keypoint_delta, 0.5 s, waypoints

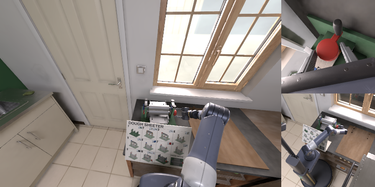R 347 718 614, -67 50 54, -5 70 -71, 62. Base. Camera 798, 0 61 79, 100 0 0

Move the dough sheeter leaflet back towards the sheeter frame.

R527460478 B500500500
